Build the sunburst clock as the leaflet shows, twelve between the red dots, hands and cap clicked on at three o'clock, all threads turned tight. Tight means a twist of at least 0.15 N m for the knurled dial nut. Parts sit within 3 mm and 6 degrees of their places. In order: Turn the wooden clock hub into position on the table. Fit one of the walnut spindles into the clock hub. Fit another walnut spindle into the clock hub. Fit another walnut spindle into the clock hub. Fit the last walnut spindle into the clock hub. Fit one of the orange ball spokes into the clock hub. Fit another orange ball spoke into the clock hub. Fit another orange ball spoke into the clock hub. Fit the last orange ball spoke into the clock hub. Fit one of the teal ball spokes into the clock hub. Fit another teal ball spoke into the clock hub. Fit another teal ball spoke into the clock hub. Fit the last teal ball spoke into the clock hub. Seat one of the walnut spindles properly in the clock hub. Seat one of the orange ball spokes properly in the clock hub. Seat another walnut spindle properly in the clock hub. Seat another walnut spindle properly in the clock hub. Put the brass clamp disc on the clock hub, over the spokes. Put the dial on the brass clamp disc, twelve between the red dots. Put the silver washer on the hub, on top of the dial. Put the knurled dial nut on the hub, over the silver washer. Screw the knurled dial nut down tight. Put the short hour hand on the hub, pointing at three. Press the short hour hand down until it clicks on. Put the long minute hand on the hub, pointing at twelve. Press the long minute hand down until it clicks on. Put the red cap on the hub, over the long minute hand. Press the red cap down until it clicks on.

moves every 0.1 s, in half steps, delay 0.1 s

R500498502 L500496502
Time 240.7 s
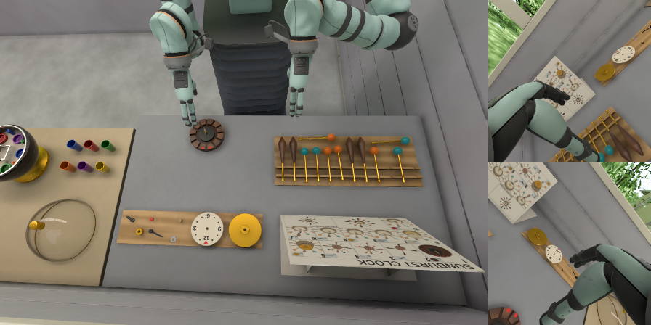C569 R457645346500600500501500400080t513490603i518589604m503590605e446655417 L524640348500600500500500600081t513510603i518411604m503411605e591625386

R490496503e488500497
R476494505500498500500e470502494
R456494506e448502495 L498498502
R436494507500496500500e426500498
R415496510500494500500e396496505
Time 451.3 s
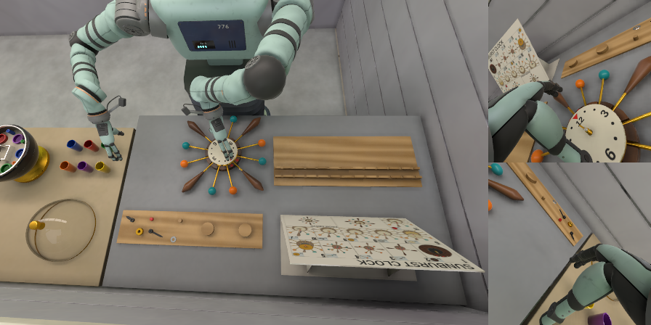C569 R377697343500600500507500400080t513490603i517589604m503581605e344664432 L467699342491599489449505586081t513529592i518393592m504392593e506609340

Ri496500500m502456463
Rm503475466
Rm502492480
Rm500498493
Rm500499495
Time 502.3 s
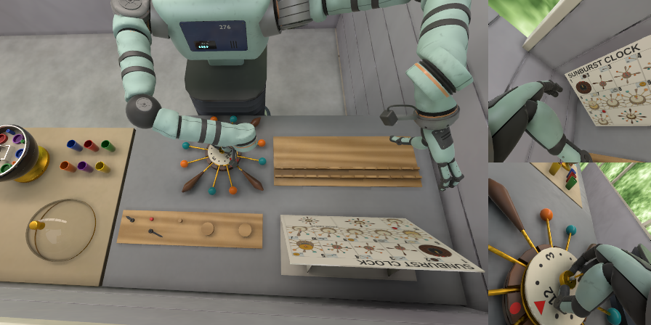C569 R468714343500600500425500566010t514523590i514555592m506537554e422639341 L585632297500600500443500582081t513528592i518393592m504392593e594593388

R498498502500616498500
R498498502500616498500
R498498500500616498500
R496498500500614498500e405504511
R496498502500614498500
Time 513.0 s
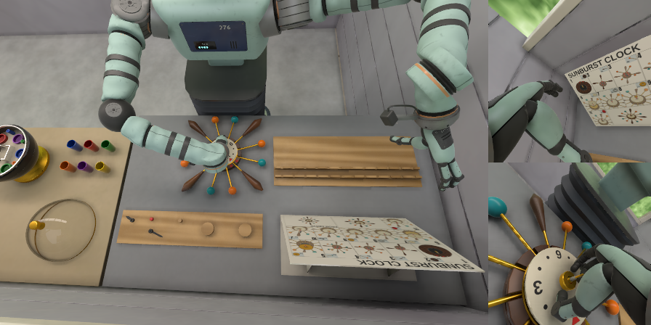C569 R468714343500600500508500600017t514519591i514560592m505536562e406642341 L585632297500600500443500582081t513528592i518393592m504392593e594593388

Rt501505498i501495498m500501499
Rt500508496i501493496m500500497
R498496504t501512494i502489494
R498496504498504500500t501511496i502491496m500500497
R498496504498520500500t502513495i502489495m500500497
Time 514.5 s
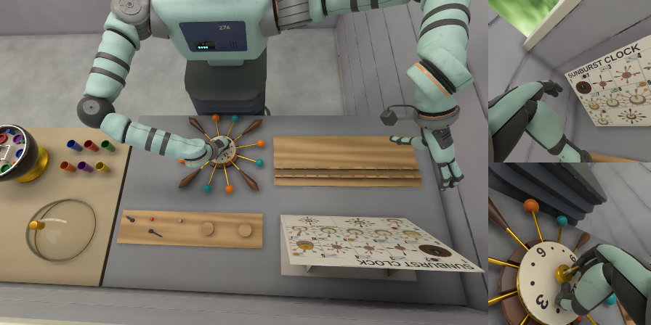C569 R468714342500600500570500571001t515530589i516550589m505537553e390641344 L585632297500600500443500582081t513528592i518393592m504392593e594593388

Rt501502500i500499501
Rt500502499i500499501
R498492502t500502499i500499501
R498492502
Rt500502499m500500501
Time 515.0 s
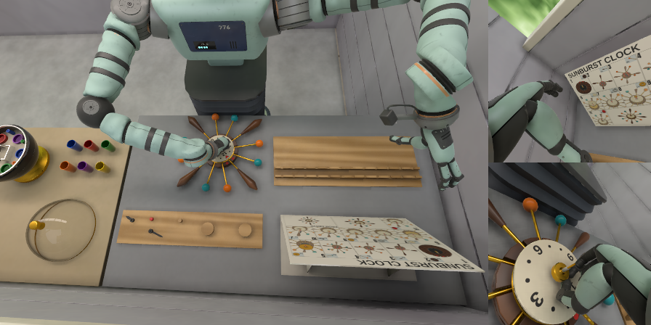C569 R468714343500600500570500571000t516531590i515548590m505538553e390641344 L585632297500600500443500582081t513528592i518393592m504392593e594593388

Rm500500502
Rm500500503
hold
Ri500499500m500499502
R500488502t500501500m500499502e502488498
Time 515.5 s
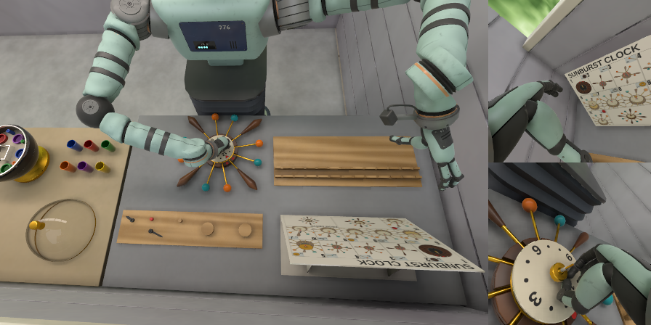C569 R468713342500600500570500571000t515531590i516548591m505537556e390641344 L585632297500600500443500582081t513528592i518393592m504392593e594593388

R500476502i500500501
R500458502t500497501i500502501m500500502
R500444502t499496501i499504501m500500502
R498444502
R498452502500500500500m500500502
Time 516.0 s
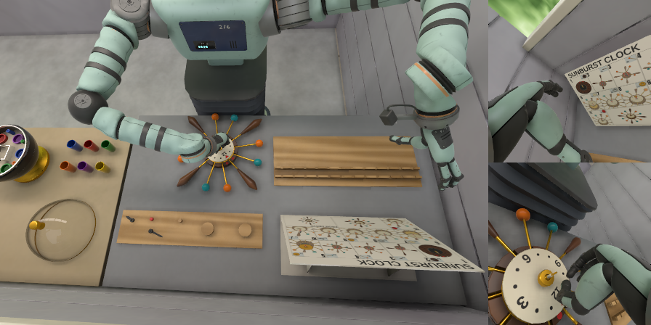C569 R468702342500600500570500571002t515529590i515551592m505536559e388633343 L585632297500600500443500582081t513528592i518393592m504392593e594593388

R498470502t500499500m500500502
hold
R498496502m500500502
Rm500500502
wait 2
R500500502
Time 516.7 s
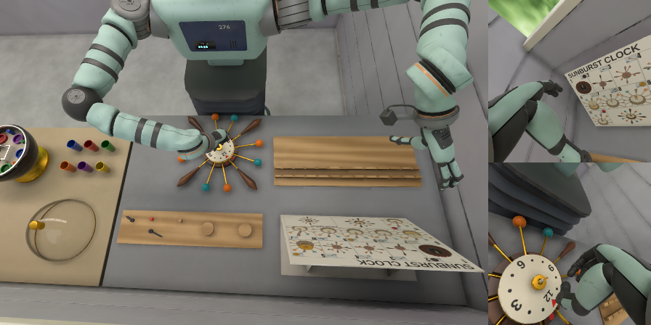C569 R468699342500600500570500571003t515528590i515552592m505536562e388631343 L585632297500600500443500582081t513528592i518393592m504392593e594593388

R500502502
hold
R498498502
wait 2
R482496505500510500500t500496500i500504500
R462494506500524500500t500494500i500506500e455486516
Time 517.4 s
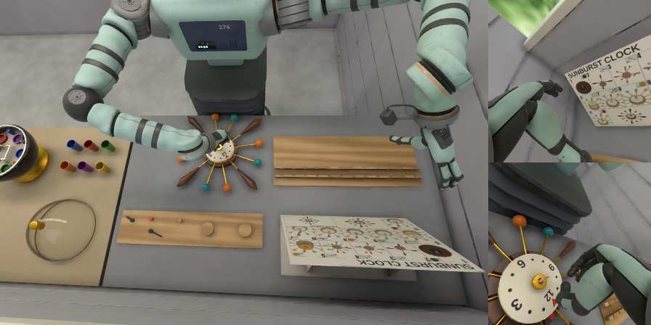C569 R468699342500600500571500570003t515528590i515552592m505536562e386631344 L585632297500600500443500582081t513528592i518393592m504392593e594593388

R440494505500540498500e428478530
R420496506500554498500
R402496503500566500500
R394496499500576500500
R396498493500580500500
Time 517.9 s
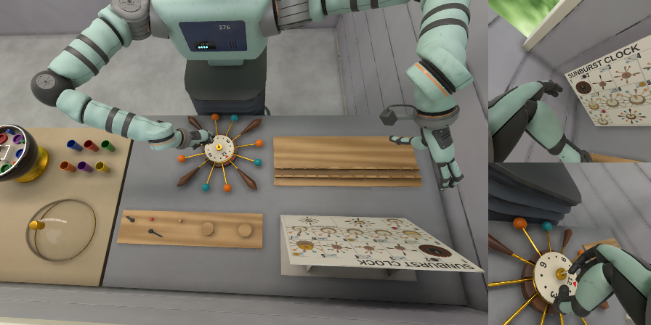C569 R447699343500600500596500528012t515522590i515558592m505536562e361622359 L585632297500600500443500582081t513528592i518393592m504392593e594593388

R401498485500580500500e436458577
R405498477502580500500
R411498471502580500500
R416498464500580502500
R422498456500580502500
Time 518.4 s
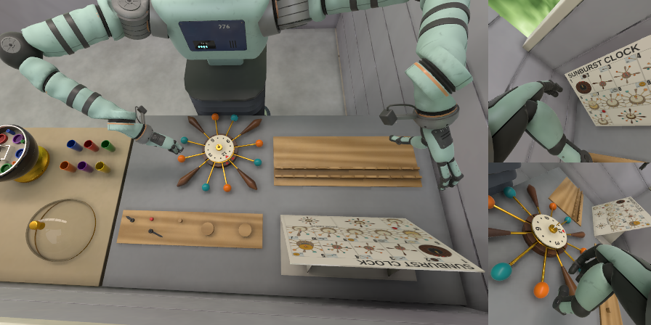C569 R421699336501600501588500453012t515522590i515558592m505536562e346615379 L585632297500600500443500582081t513528592i518393592m504392593e594593388

R427498448500582500500
R429498440498582502500
R435498433498582502500
R442500427498582502500
R448502419500584502500
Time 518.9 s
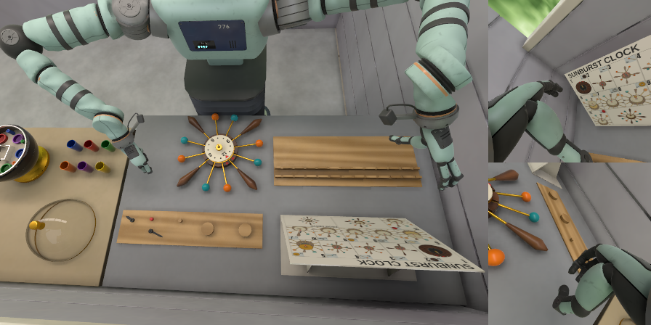C569 R401699320501600501531500405012t515522590i515558592m505536562e343621383 L585632297500600500443500582081t513528592i518393592m504392593e594593388

R452506411500582502500
R459510404498582502500e544530424
R465514400498582502500e554532419
R473522403500576502500e566538415
R480530411500566502500e574542420
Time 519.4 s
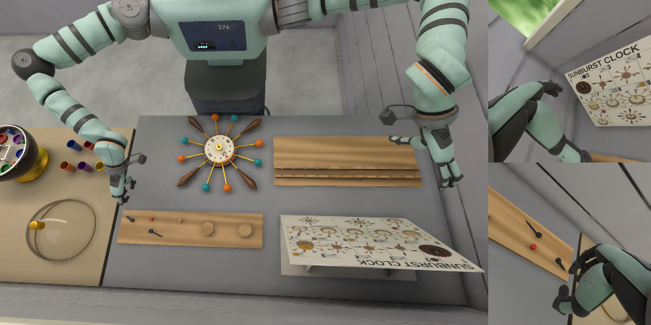C569 R389703295502600500456501410012t515522590i515558592m505536562e355629365 L585632297500600500443500582081t513528592i518393592m504392593e594593388

R488536429498550504500
R494538452498534502500
R499534474500520502500
R501524490500508502500
R502512500
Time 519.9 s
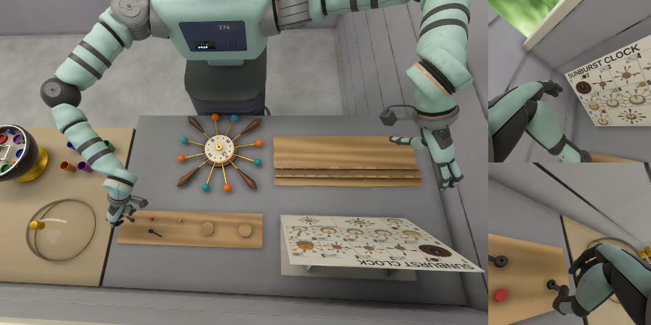C569 R386713280500600500427500432012t515522590i515558592m505536562e367638355 L585632297500600500443500582081t513528592i518393592m504392593e594593389

R502502502
R502498502500500500500
R500498502
R500500502
R500514502
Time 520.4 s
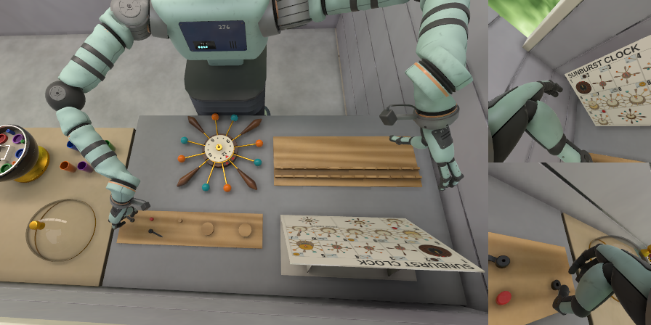C569 R387714280500600500427500432012t515522590i515558592m505536562e368638355 L585632297500600500443500582081t513528592i518393592m504392593e594593388

R500528500
R500530500
R500524502
R500512504
hold
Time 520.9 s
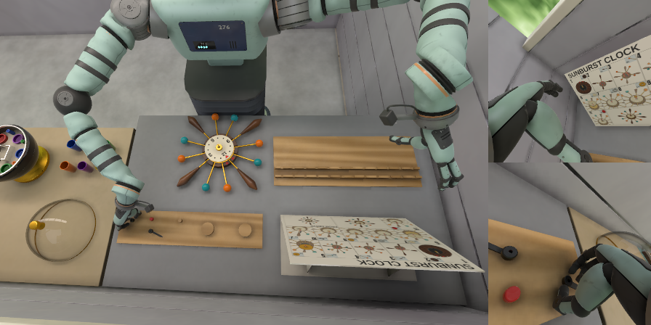C569 R387721280500600500427500432012t515522590i515558592m505536562e370643354 L585632297500600500443500582081t513528592i518393592m504392593e594593388

R500498502i499500500
Rt500503500i500497500
Rt500505500i500495500
hold
Ri500495500
Ri500495500
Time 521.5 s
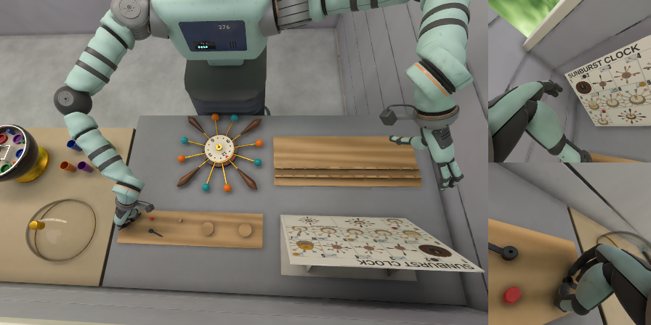C569 R387721280500600500427500432006t515526591i515553591m505536562e370643354 L585632297500600500443500582081t513528592i518393592m504392593e594593388

Rt500501500i501495500
Rt500498500i500499500
Rt500501499i500499499m500500499
Rt501504498i501497498m500500497
hold
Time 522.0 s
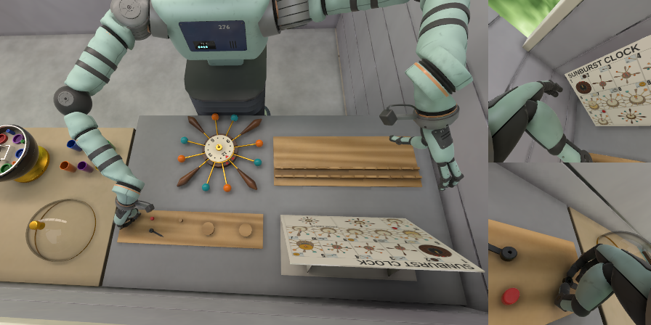C569 R387721280500600500427500432005t514526590i515550591m505536562e370643354 L585632297500600500443500582081t513528592i518393592m504392593e594593388

Rt501505498i501495498m500500497
R500490502m500500497
R500484502
Rt500505498m500500497
hold
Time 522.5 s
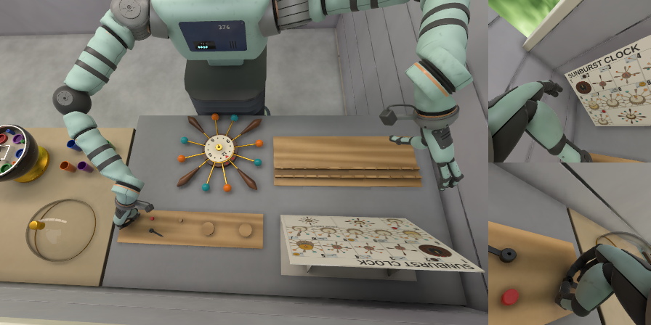C569 R387720280500600500427500432003t515527590i516549591m506536557e369642354 L585632297500600500443500582081t513528592i518393592m504392593e594593388

Rm500500497
hold
R498494502
R498488504
R500478504i501495498m500501499
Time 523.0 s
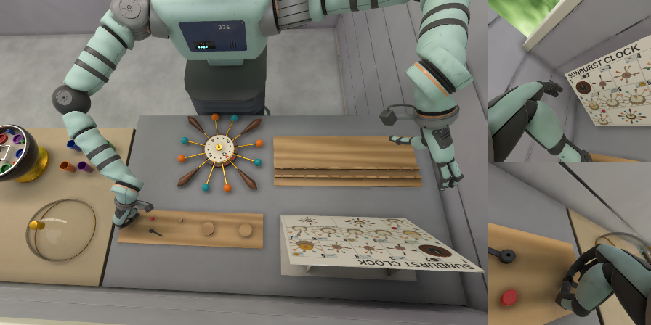C569 R387719280500600500427500432003t515527590i515549591m506536554e369641354 L585632297500600500443500582081t513528592i518393592m504392593e594593388

R504460506
R511446513500496500500
R536444532500484500500e482460507
R561448553500472500500
R579458568500464500500
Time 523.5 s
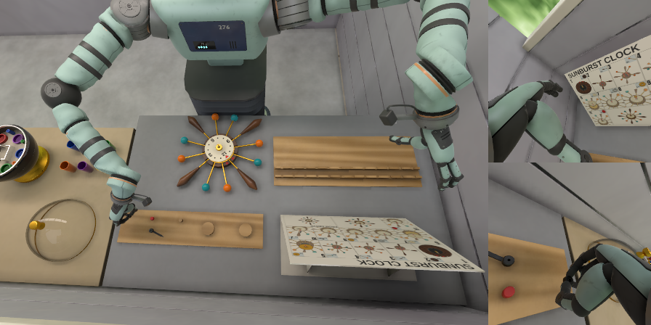C569 R393708285500600499433500426003t514527590i516549591m506537553e364633357 L585632297500600500443500582081t513528592i518393592m504392593e594593388

R588472577502460500500
R592482581502458500500
R594490581502456500500
R594494581502456498500
R594498581502456498500e517506487
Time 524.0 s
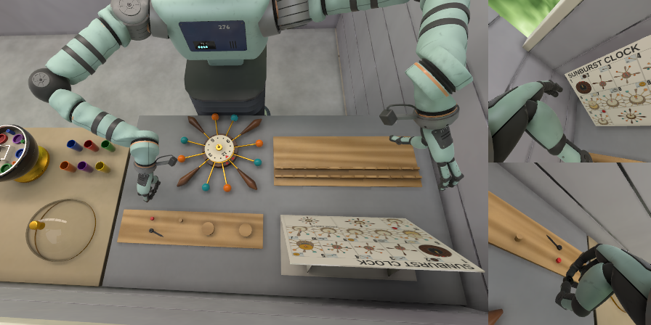C569 R417702305499600500466499406003t514527590i516549592m506537553e362631358 L585632297500600500443500582081t513528592i518393592m504392593e594593388

R596500583502456500500e527510479
R596498583502458500500e533516476
R596498583500458498500t501504499e539520472
R594500581500458498500
R586500574502460500500
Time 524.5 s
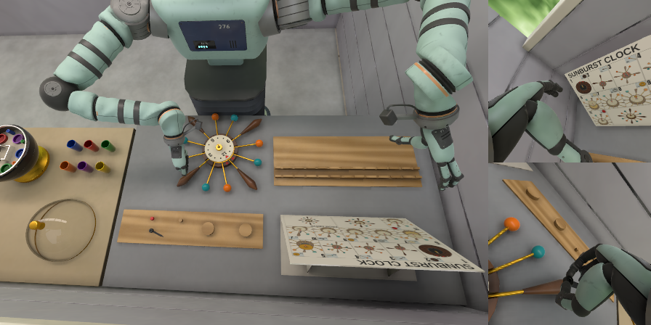C569 R443702328500600499506499400003t515527590i516549592m506537553e372635351 L585632297500600500443500582081t513528592i518393592m504392593e594593388

R579498568502464500500
R565498557500470498500
R550498547500476498500
R534500534500482498500
R521500521500488500500
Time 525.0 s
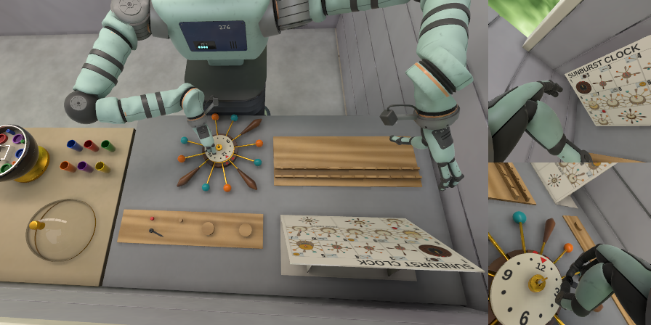C569 R461703343500600500534500406003t515527590i516549592m506537553e384641346 L585632297500600500443500582081t513528592i518393592m504392593e594593388

R509500510
Re502494498
R498498502502500498500
hold
hold
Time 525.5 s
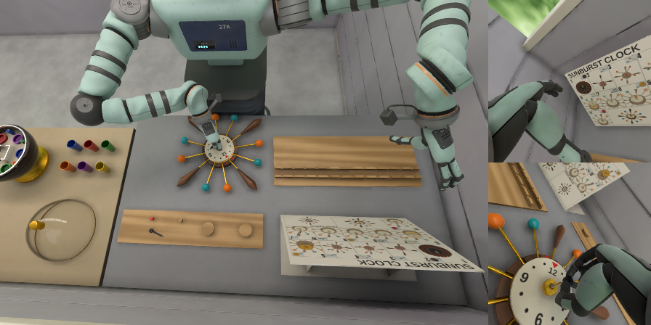C569 R464703345500600501538501407003t515527590i516549592m506537553e385640346 L585632297500600500443500582081t513528592i518393592m504392593e594593388

R502502504498506498500
R504510506498512498500
R502514504500508498500
R500516502
R498514502
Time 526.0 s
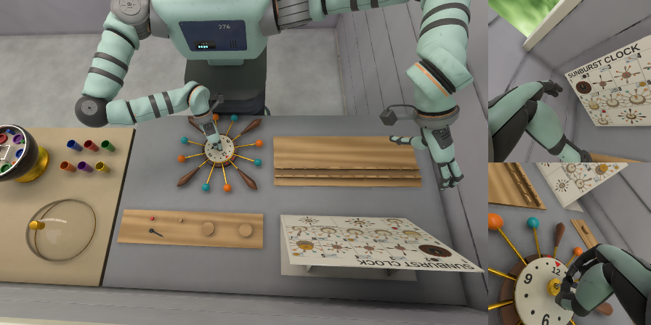C569 R464706345501600500533500406003t515527590i516549592m506537553e386644346 L585632297500600500443500582081t513528592i518393592m504392593e594593388

R498512504
hold
R498500502500502500500
Rt502505498i500495497
hold
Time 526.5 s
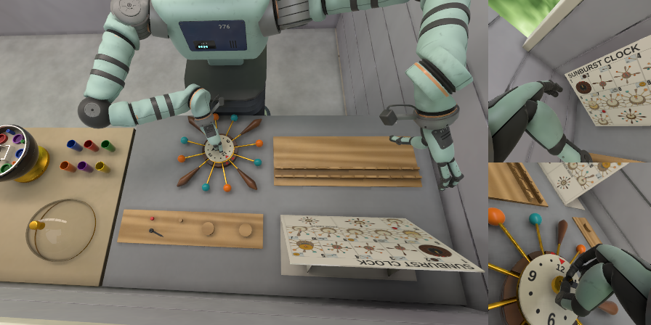C569 R464708346501600500532500405003t515527590i516549592m506537553e386646346 L585632297500600500443500582081t513528592i518393592m504392593e594593388

hold
R500498502
R500500500
R498504500
R498504502
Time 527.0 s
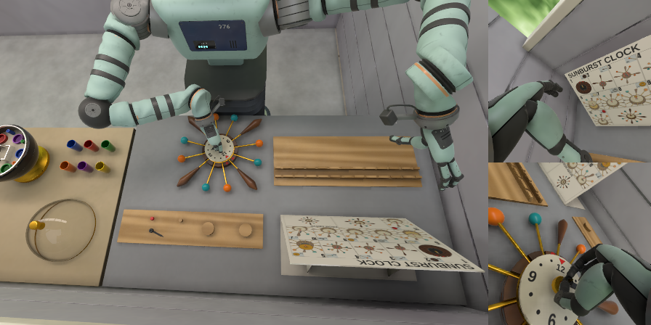C569 R464709345501600500532500405003t516527590i515549591m506537553e387646346 L585632297500600500443500582081t513528592i518393592m504392593e594593388

hold
hold
R500500502
R500504502
R498504502
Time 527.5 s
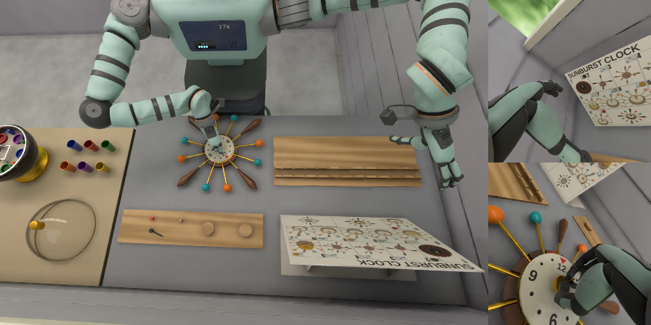C569 R464710345501600500532500405003t516527590i515549591m506537553e387647347 L585632297500600500443500582081t513528592i518393592m504392593e594593388

R498504502
Rt499503500i500497499
Rt499501500i500498500m500500501
Rm500500502
Rt499502499i500497499
R498500502500498500500t500504499i501496498
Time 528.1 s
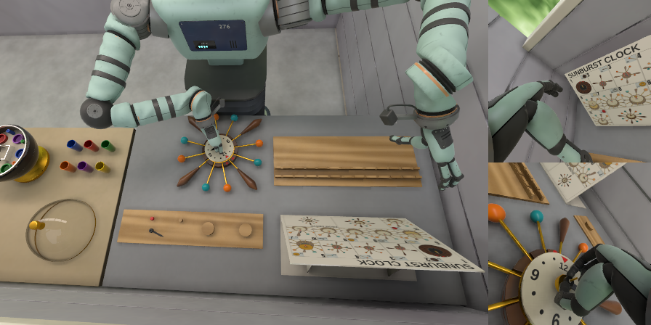C569 R464711345501600500532500405004t516526590i515549592m505537554e387648347 L585632297500600500443500582081t513528592i518393592m504392593e594593388

R498500502500492500500
R498498502500486500500t500505499i501496498m500500499
R498498502500482500500t500505498i501495498e488484499
R498500502500482498500m500500498
R498500502498482498500
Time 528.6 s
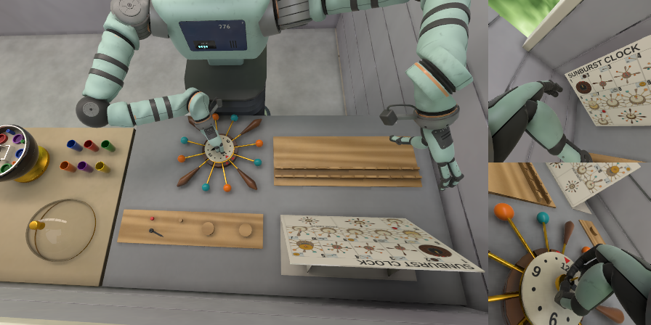C569 R464711345501600501544500410002t516528590i516548591m506537554e384645347 L585632297500600500443500582081t513528592i518393592m504392593e594593388

R496498502498482500500
R496498502500482500500
R498498502500486500500
R498498502500492500500
hold
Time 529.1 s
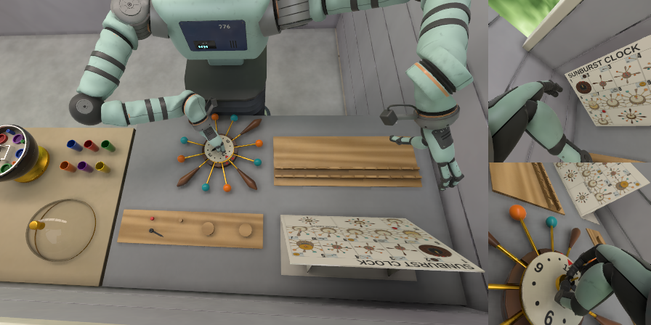C569 R464711345501600500556499417002t516528590i516548591m506537553e382643347 L585632297500600500443500582081t513528592i518393592m504392593e594593388

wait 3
Rt499502500i500497499
Rt499500500i500498499m500500501
R498500500500498500500m500500502
R500500500500490500500t499501500m500500503
R500500502500484500500t499503500i500497499
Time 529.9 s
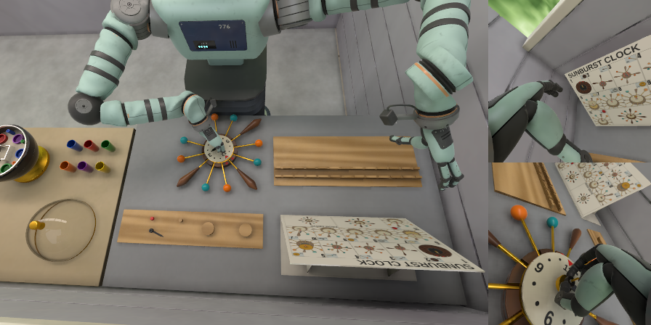C569 R464711345501600500558500419003t515527590i516548591m506537555e381642347 L585632297500600500443500582081t513528592i518393592m504392593e594593388

R498500502500484500500t500504499m500500501e496482498
R498500500500486500500t500502499i500498499
Rt500499500i500499500m500500499
Ri500501500
Rt499498500i500502500
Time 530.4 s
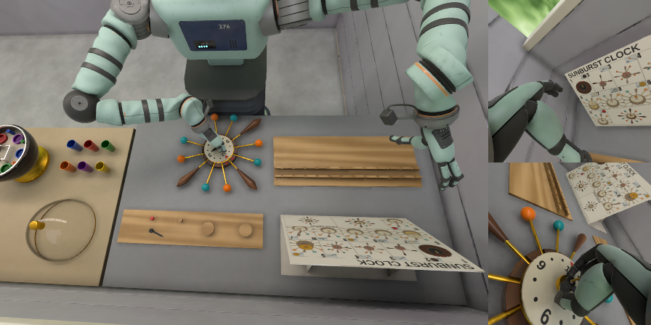C569 R464711345501600500566500425004t516526590i515548591m506537555e381639347 L585632297500600500443500582081t513528592i518393592m504392593e594593388

Rt499498500i500503500
Rt500497500i500503500
Rt500496500i500503500
Rt500497500
R498494504
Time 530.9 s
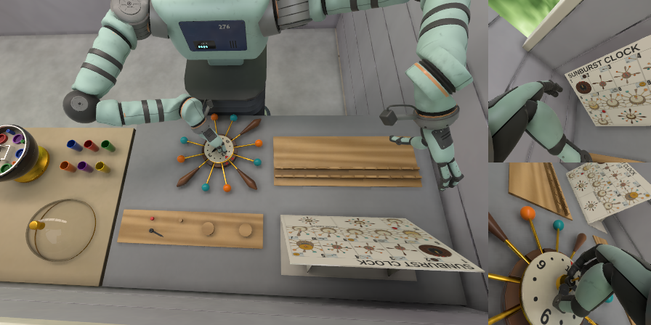C569 R464712345501600500566500425010t515522590i515552591m506537554e381639347 L585632297500600500443500582081t513528592i518393592m504392593e594593388

R498488504t499501500i499502500m500500503
R496482502i499502500m500499505
R494482502500500502500t499502500m500500505
R496486502m500500505
R498490502
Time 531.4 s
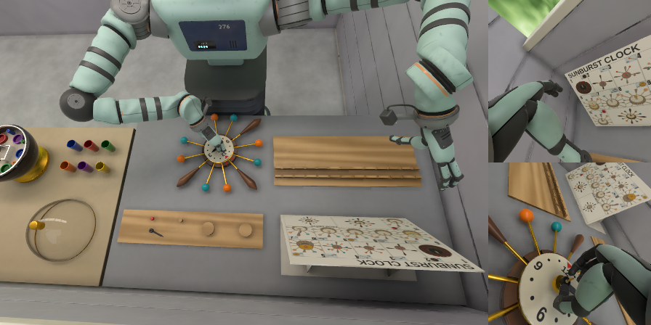C569 R464708345500600501566500425010t514523590i515555591m506537560e380637347 L585632297500600500443500582081t513528592i518393592m504392593e594593388

Ri500501500
Rm500500501
Rt500504500i500496500
Rt500505500
hold
Ri500496500
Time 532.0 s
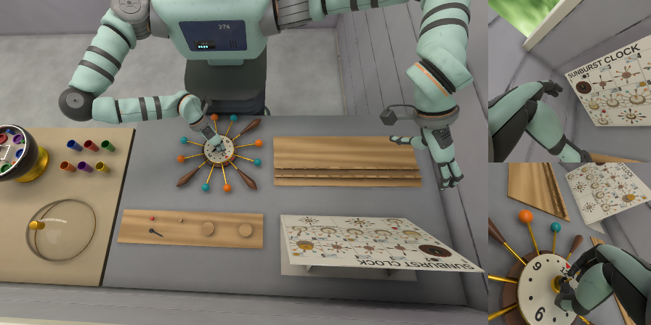C569 R464708345500600500566500425004t514528590i515551591m506537562e380636347 L585632297500600500443500582081t513528592i518393592m504392593e594593388

hold
Rt500501500
Rt500501500i500499500
Rt500499500i500499500
Rt500499500
Rt501500500
Rt501503499i501497499m500500499
Rt500500501i500500501m500500501
Rt500502499i500498499m499500500
Rt500501501i500501501m500500501
Rt500501500i500501500
R498500500
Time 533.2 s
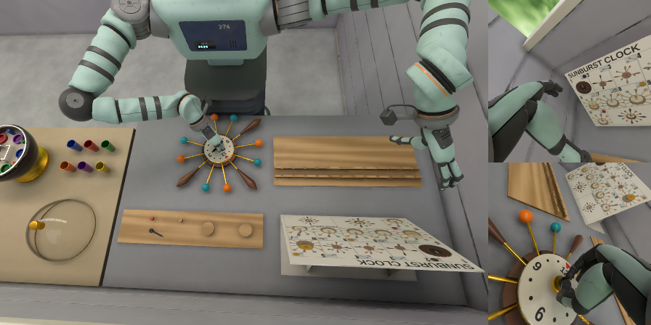C569 R464708345500600500566500425000t515530590i516548592m505537562e380636347 L585632297500600500443500582081t513528592i518393592m504392593e594593388

R498504500
R498508500498500500500
R498510500
R498514502
R498520502t500501500i500499500
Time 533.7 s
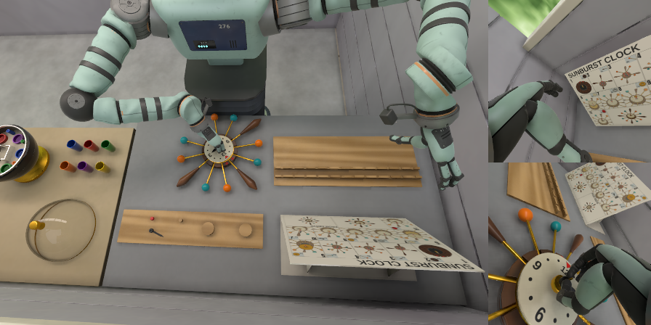C569 R464709345500600499566499425000t515530589i516548590m506537562e380638347 L585632297500600500443500582081t513528592i518393592m504392593e594593388

R498524502t501506498i501495498m500500498
R498526502t502512495i502489495m500500497
R498528502t503519491i503484491
Rt503518493i503484493m500500497
Rt503517494i502487495m500500497
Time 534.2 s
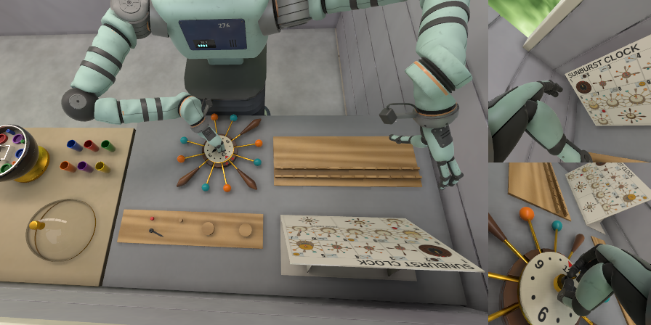C569 R464710345501600499566499425000t514532586i516545587m506537559e380639347 L585632297500600500443500582081t513528592i518393592m504392593e593593388

hold
Rt503516495m500500497
R498522500t502514496i501489497
R498514500m500500498
R498504500t502511498i501492498m500500498
R498498502t501509499i500494499
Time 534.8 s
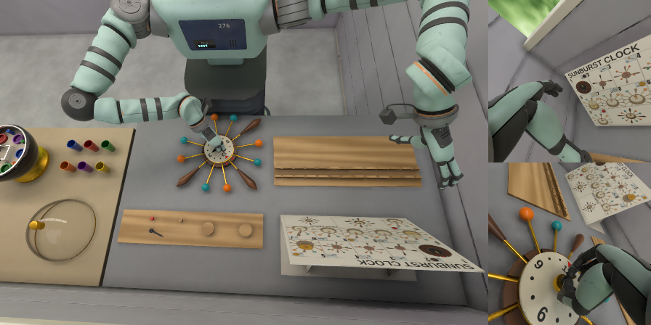C569 R464710345500600499566499425000t515532587i517545588m506537555e380638347 L585632297500600500443500582081t513528592i518393592m504392593e593593388

R498494502t501505499i500497499
Rt501500499i501499499m500500501
Rt500498498i501500498
Rt500497499i501502499
R498496502t499497500i500503499
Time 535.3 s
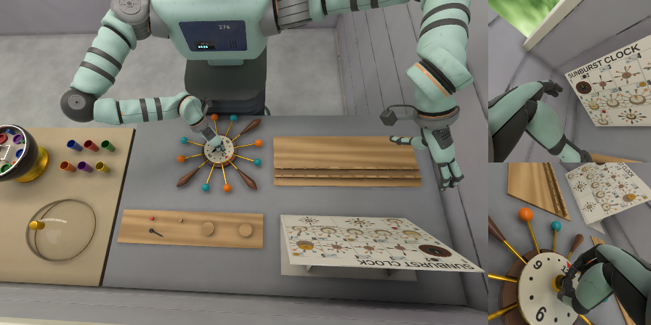C569 R464709345500600500566500425000t515531588i517545589m506537555e380638347 L585632297500600500443500582081t513528592i518393592m504392593e594593388

Rt500496500i500503500
Rt500495501i499507501m500500503
Rt500495502i499507503m500500505
Ri498506502m500500505
Rt500497502i498504502m500500504
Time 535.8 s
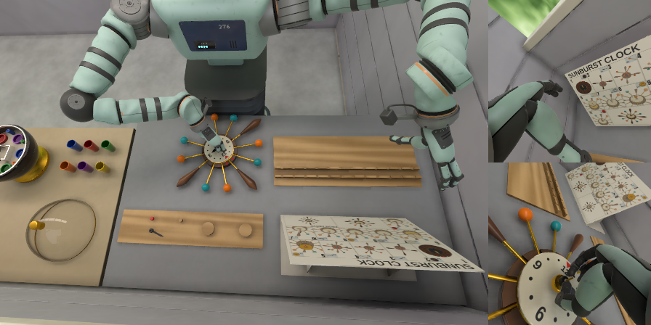C569 R463709345500600500566500425006t515525589i516553590m506537558e380638347 L585632297500600500443500582081t513528592i518393592m504392593e594593388

R500500502
R500506502m500500502
R498510502e502504498
hold
hold
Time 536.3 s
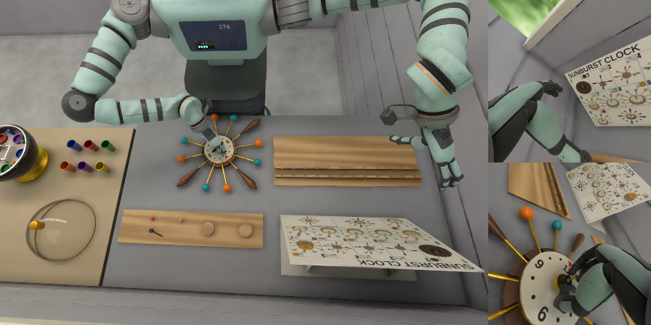C569 R463711345500600500566500425010t515523590i514555591m506537562e380639347 L585632297500600500443500582081t513528592i518393592m504392593e594593388

hold
Rt500504500i500496500
Rt500505500i500495500
Ri501495500
Rt500498500i501495500
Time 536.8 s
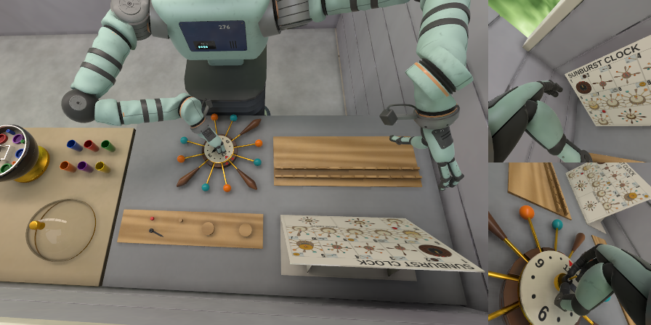C569 R463711345500600500566500425005t515526591i515552592m506537562e380639347 L585632297500600500443500582081t513528592i518393592m504392593e594593388

Rt500498500i500499500
Rt500501499i500498499m500500499
Rt500504498i500496497m500500497
hold
Rt501504499i501495498m500500497
R498496502m500500497
R498494502
Rm500500497
